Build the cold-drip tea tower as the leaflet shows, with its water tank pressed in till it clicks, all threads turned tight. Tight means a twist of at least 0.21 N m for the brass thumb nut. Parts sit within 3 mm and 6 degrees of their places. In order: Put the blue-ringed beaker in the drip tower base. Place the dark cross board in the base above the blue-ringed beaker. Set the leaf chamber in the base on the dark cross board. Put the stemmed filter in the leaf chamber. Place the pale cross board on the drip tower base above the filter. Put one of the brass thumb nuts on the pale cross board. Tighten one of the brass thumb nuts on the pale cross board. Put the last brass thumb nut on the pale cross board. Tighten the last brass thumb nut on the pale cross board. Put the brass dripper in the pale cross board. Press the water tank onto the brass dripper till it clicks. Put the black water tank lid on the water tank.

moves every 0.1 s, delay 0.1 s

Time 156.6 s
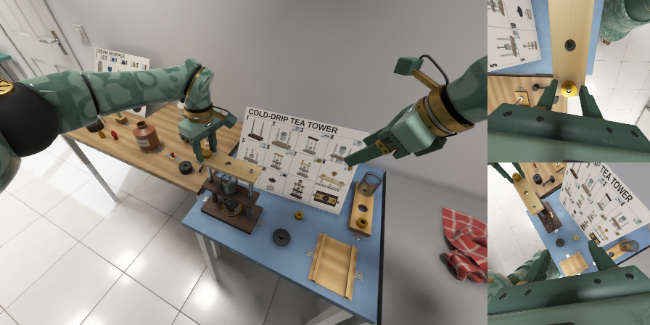C545 R558573327466587537574500568072e633537262 L474605359500600500437500422042e428537304 E496545

L500500499500493500500
L500500499500479500500
L500499499500465500500
L500499500500455500500
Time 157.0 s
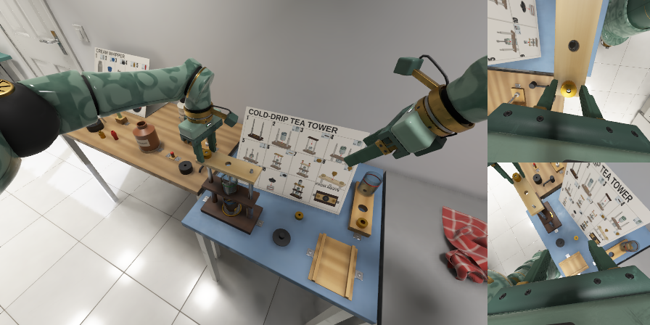C545 R558573327466587537574500568072e633537262 L474605358500600500449500414042e428537304 E496545

L500500500500453500500
L499500499501457500500
L499500499501468500500
L500499500500484500500
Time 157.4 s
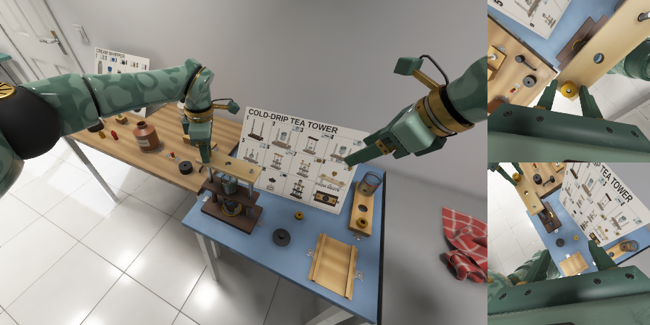C545 R558573327466587537574500568072e633537262 L474605358500600500511501401042e428538304 E496545

hold
hold
hold
R498513502498500498497 L499488499
